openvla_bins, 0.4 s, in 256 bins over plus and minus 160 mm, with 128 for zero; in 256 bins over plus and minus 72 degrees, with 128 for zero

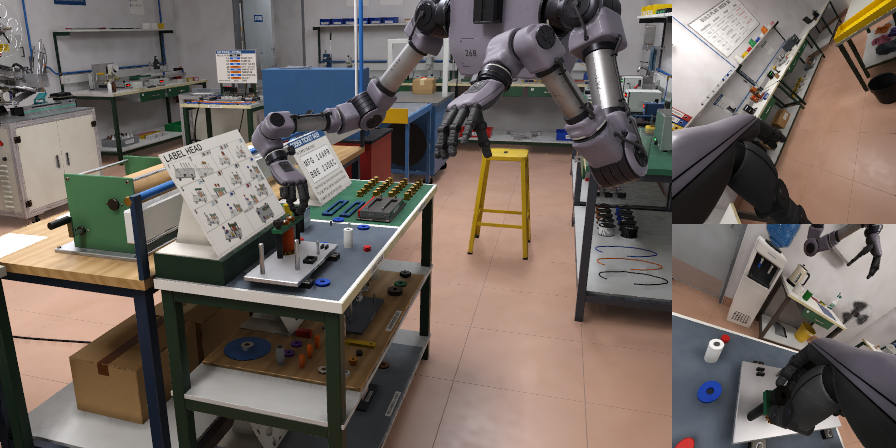R -113 -48 1774, 4 96 27, 66 17 -73, 24, tips 15 27 124, 22 66 126, 5 67 125, -11 40 66, -27 38 59. L 246 -137 1177, 1 100 9, 85 -6 53, 96, tips 15 12 123, 26 -105 124, 5 -106 125, -16 -106 122, -40 -102 103. Base. Camera 1424, -2 -95 -30

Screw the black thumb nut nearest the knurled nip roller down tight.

128 128 128 128 139 132 15 129 140 125 128 121 126 128 122 126 128 128 125 128 128 126 128 128 128 128 128 128 255 128 128 128 128 128 128 128 128 128 128 128 128 128 128 128 128 128 128
